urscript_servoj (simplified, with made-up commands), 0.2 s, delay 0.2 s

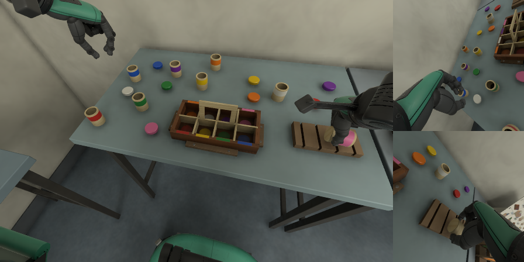R joints 102 64 -101 129 45 -84 72, 477 -234 59, -4 -25 -97, 99 -12 -1, 20, tips 15 22 124, 15 70 125, 6 44 69, -9 40 61, -21 40 55. L joints 90 85 -66 106 94 -65 -18, 520 379 189, 9 14 -98, -81 58 1, 17, tips 15 -31 124, 24 -63 126, 6 -63 125, -10 -40 66, -22 -39 60. Torso joints 194. Base. Camera 158 20 429, 56 18 -81, 24 -97 -5
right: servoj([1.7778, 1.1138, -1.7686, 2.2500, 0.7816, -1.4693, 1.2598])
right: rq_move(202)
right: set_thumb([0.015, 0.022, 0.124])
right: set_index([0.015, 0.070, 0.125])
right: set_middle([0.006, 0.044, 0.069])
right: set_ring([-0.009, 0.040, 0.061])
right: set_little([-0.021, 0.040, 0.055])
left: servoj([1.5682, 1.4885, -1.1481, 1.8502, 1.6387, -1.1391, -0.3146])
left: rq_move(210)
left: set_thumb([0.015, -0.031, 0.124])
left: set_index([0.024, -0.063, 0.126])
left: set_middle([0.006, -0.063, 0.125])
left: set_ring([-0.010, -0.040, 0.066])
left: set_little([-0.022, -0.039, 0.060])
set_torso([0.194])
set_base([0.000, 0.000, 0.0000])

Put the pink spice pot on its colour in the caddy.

right: servoj([1.8191, 1.1225, -1.7147, 2.2606, 0.8551, -1.5139, 1.2176])
right: rq_move(242)
right: set_thumb([0.016, 0.036, 0.121])
right: set_index([0.017, 0.056, 0.122])
right: set_middle([0.007, 0.044, 0.065])
right: set_ring([-0.010, 0.041, 0.057])
right: set_little([-0.021, 0.041, 0.052])
left: set_little([-0.021, -0.039, 0.060])
set_base([0.000, 0.000, -0.0001])
